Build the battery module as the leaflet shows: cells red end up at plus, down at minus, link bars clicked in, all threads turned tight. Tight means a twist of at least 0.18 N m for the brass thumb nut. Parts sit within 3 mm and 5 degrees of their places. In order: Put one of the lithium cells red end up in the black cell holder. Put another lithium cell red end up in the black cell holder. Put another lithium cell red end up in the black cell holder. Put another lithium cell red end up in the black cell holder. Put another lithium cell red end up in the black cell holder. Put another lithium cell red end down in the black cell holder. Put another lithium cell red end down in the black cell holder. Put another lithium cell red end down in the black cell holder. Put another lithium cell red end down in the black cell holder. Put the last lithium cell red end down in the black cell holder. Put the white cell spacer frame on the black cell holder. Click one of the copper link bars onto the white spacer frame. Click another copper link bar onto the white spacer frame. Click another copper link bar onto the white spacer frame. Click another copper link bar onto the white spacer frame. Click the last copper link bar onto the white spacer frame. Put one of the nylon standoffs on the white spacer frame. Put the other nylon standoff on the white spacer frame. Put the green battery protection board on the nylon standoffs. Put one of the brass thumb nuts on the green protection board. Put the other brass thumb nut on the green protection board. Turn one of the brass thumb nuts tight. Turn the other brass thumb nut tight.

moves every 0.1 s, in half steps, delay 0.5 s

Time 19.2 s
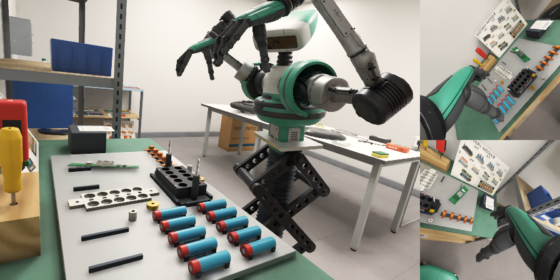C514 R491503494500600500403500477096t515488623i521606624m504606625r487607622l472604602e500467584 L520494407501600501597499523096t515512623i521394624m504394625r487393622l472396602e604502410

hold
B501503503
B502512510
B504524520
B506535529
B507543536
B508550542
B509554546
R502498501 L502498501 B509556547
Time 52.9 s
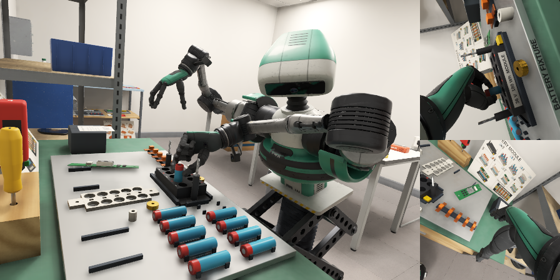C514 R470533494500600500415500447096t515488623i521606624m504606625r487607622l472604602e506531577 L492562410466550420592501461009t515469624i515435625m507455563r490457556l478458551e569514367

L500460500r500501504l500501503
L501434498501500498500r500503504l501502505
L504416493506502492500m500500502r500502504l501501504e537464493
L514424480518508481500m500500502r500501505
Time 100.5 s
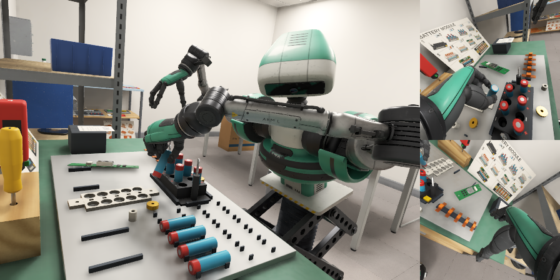C514 R470533494500600500415500447096t515488623i521606624m504606625r487607622l472604602e506531577 L480552410499585552596516476007t515468624i515438626m507455563r490458556l478458551e585516358

L515514525513492495500
L527514518
L527510516
L517508510
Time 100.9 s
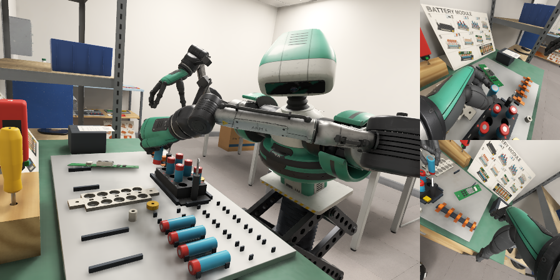C514 R470533494500600500415500447096t515488623i521606624m504606625r487607622l472604602e506531577 L475550420498564577600503499007t515468624i515438626m507455563r490458556l478458551e582522358

L507508504
hold
L500502500
L500500500
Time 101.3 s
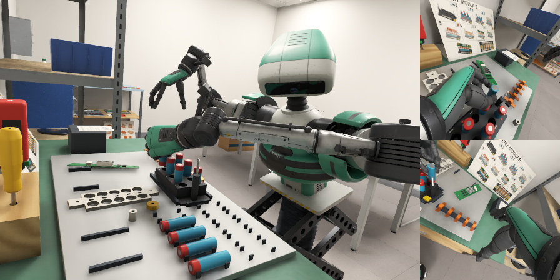C514 R470533494500600500415500447096t515488623i521606624m504606625r487607622l472604602e506531577 L479553425497559581600501503007t515468624i515438626m507455563r490458556l478458551e585522356

hold
hold
L502500500t501485496i502516495r500499499
L502502500501500498500t501487496i502514495
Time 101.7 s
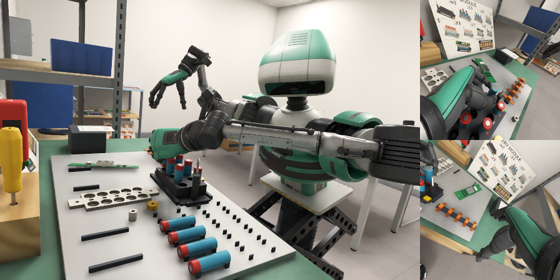C514 R470533494500600500415500447096t515488623i521606624m504606625r487607622l472604602e506531577 L480554425497559580600501503007t515468624i515438626m507455563r490458556l478458551e585523356

L501504498503500495500t501488497i502513496
L500504500501500498500t501489497i502512497
L500506500i502511497
L500508500t501490497
L500508500
L500508500i501510497
L502510500
